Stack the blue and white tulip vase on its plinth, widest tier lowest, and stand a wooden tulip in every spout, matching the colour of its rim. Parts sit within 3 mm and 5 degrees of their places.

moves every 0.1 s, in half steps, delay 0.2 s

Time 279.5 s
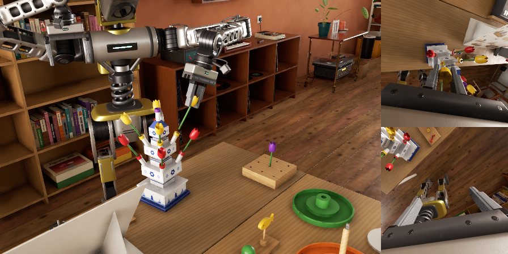C524 R394570553500600500406500466110e326539544 L496602524470591472431459440025e544553604

L485528497500498500500
L485528497
L485528497
L488524499
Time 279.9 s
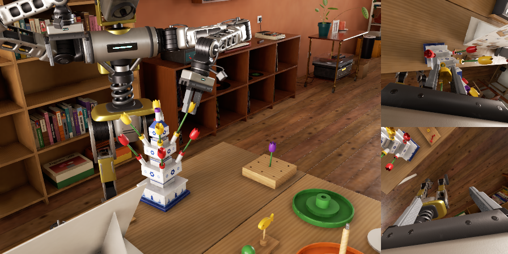C524 R394570553500600500406500466110e326539544 L493608523471591471431459440025e544555603

L493516500500500500519
L496508499
hold
hold
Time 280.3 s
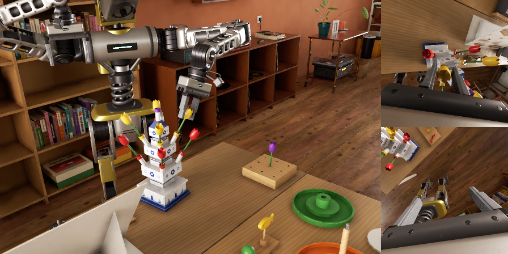C524 R394570553500600500406500466110e326539544 L491612523471591471431459440044e543557601

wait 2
L511478502
L525458505
L550456512501500498500e510482528
L569472520505500496500
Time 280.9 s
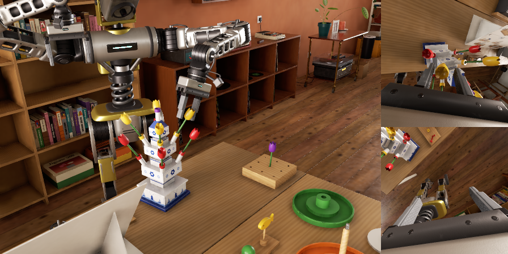C524 R394570553500600500406500466110e326539544 L492611523471591471431459440044e544557602

L583504527509498494500
L588534534510498492500
L590552535510498492500
L587554535510498492500
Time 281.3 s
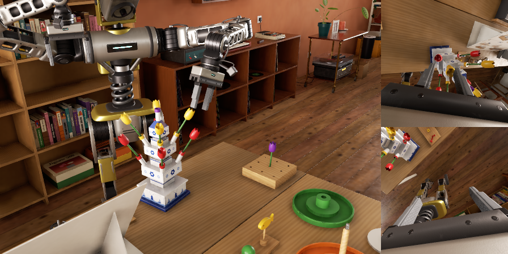C524 R394570553500600500406500466110e326539544 L502605526472592473431461439044e546555609

L587554535510498492500e510514528
L587554535511498491497e508512524
L587556535511498491500e505512521
L587558535510498492500
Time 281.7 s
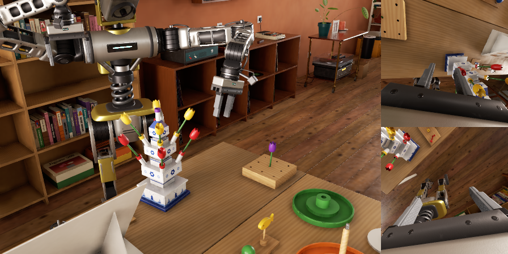C524 R394570553500600500406500466110e326539544 L524617535478596480430471435044e549559616

L586554534508498491500
L586554534511496491497
L586554534511496491500
L587556535510498492500
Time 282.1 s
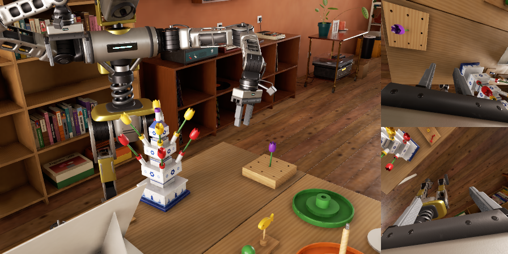C524 R394570553500600500406500466110e326539544 L542629542484598487429480432041e550563620

L587556535508498491500e501514496
L583552535508498491500e498512492
L570542528508498491500e497512486
L551532520506498495497e497512486
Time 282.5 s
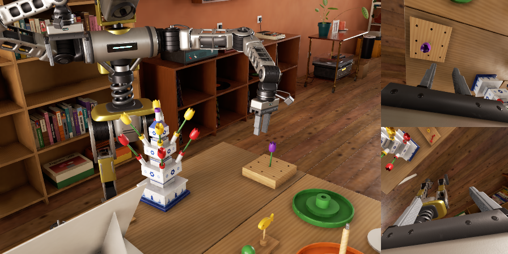C524 R394570553500600500406500466110e326539544 L561641550490599495430489430038e550566620

L528516509504500498500
L509506504
hold
hold
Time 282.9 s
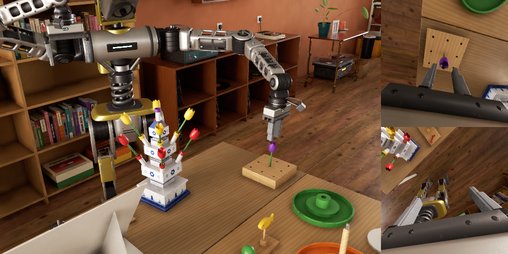C524 R394570553500600500406500466110e326539544 L572648554494600499430495429035e550569618

L500500500
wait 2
L499520502
L497540501
L497552501
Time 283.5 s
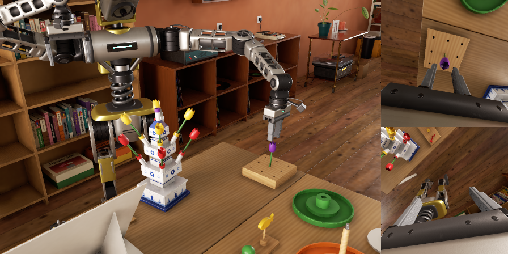C524 R394570553500600500406500466110e326539544 L572648554494600500430496429035e550569617

L498552499
L498546499
L497536498
L498518499
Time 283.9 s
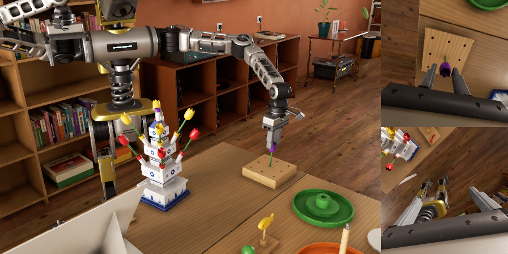C524 R394570553500600500406500466110e326539544 L572657555494600500430496429035e549573615

L500506500
hold
L499500502499500502465
hold
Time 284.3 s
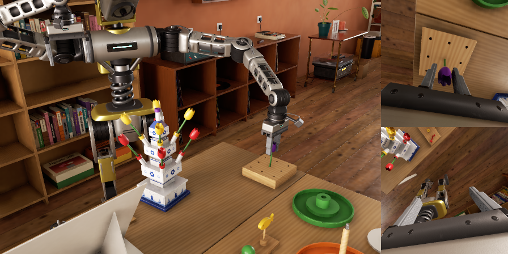C524 R394570553500600500406500466110e326539544 L572662554494600500430495429035e548575613

L500500500500500500500
hold
hold
hold
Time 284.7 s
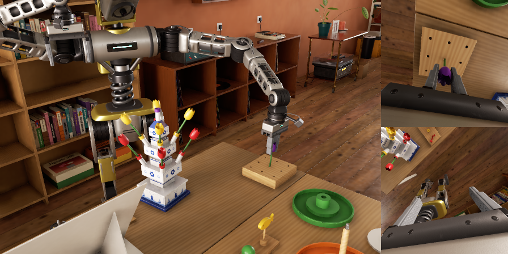C524 R394570553500600500406500466110e326539544 L572662554494600499430495429025e548575614

L500480500
L500460500
L497440501
L487428501e508464527
L465418498500502500500e510458528
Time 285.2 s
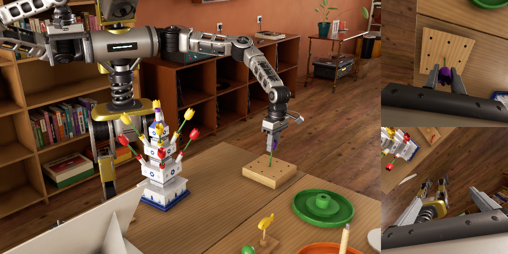C524 R394570553500600500406500466110e326539544 L572658554494600499430495429025e549574615

L441416498501504498500
L423422499
L416428496501502498500
L411432495500504500500
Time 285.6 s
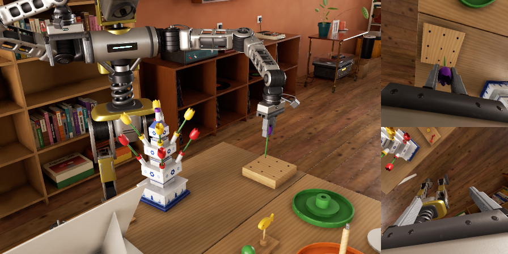C524 R394570553500600500406500466110e326539544 L565642554495600499429496430025e551566622

L409436496500504500500
L407438495
L407438490500502500500e495472482
L408438486501504498500
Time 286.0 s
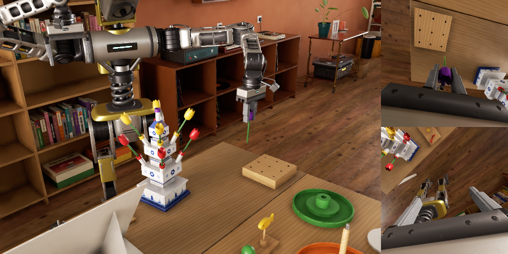C524 R394570553500600500406500466110e326539544 L546627553496600499427496431025e551561625

L409438484
L410438480500504500500
L410438475
L411438471500502500500e474458442
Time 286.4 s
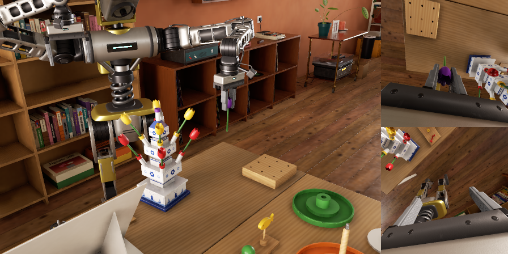C524 R394570553500600500406500466110e326539544 L527614551497600499426498433025e549556620

L413438468501502498500
L417436463501504498500
L417438458500504500500
L419440455
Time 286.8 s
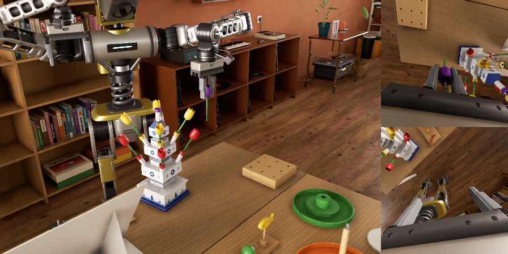C524 R394570553500600500406500466110e326539544 L508600545498600500425498434025e544547608

L420440450498502499500
L421438449498504499500e433456438
L421442449
L421448449500502500500
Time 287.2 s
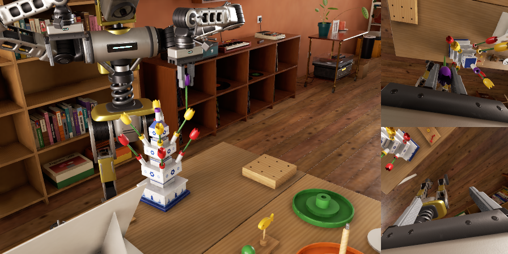C524 R394570553500600500406500466110e326539544 L490587535499600500423499436025e534540593

L424460451501504498500
L444482462
L464502475498502499500
L485508487
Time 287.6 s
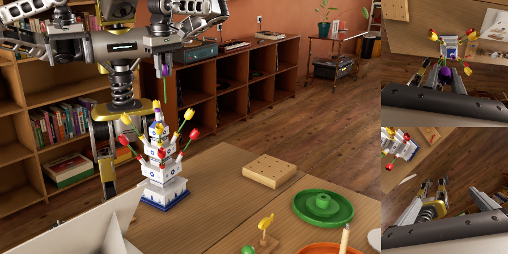C524 R394570553500600500406500466110e326539544 L474576525500600500422500438025e517533581

hold
hold
hold
L501512503
